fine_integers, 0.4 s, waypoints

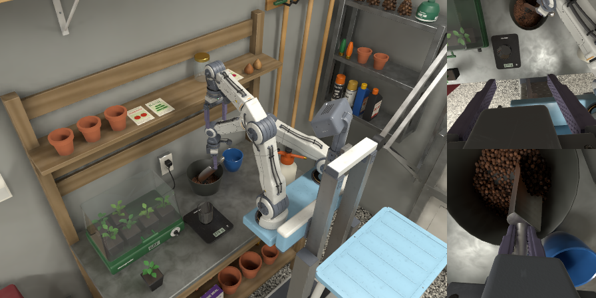R 790 69 130, -3 -3 -100, 77 -64 -1, 17. L 635 185 567, 0 0 -100, 0 -100 0, 80. Camera -365 992 1521, 58 -49 -65, -65 -76 0
79036,6850,13044,28333,13214,-689,1672,63524,18491,56695,-31414,3,2,8000

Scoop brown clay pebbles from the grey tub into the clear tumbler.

78847,7188,12758,24833,15552,1622,0,63526,18497,56705,-31415,1,-2,8000
